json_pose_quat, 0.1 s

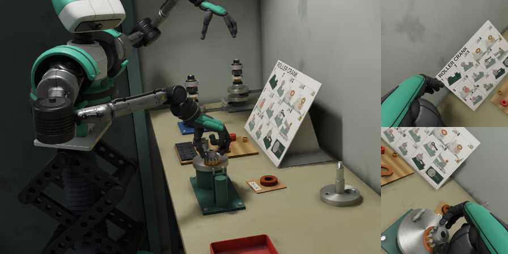R 468 -232 126, 0 2 -100, 91 42 1, 40, tips 14 19 124, 24 73 125, 6 74 125, -10 41 62, -22 40 55. L 480 294 384, 0 -1 -100, -100 1 0, 96, tips 15 12 123, 21 -106 124, 4 -106 125, -13 -107 122, -28 -104 102. Base. Camera 581 -1564 660, -12 94 -32, 99 10 -8
{"right": {"position": [0.468, -0.232, 0.126], "rotation": [0.005, -0.541, -0.841, -0.011], "gripper": 0.040, "thumb": [0.014, 0.019, 0.124], "index": [0.024, 0.073, 0.125], "middle": [0.006, 0.074, 0.125], "ring": [-0.010, 0.041, 0.062], "little": [-0.022, 0.040, 0.055]}, "left": {"position": [0.480, 0.294, 0.384], "rotation": [0.001, 0.704, -0.711, 0.005], "gripper": 0.096, "thumb": [0.015, 0.012, 0.123], "index": [0.021, -0.106, 0.124], "middle": [0.004, -0.106, 0.125], "ring": [-0.013, -0.107, 0.122], "little": [-0.028, -0.104, 0.102]}, "base": [0.000, 0.000, 0.000]}

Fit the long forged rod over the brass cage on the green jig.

{"right": {"position": [0.468, -0.230, 0.139], "gripper": 0.039, "thumb": [0.015, 0.019, 0.124], "ring": [-0.010, 0.041, 0.063], "little": [-0.022, 0.040, 0.058]}}
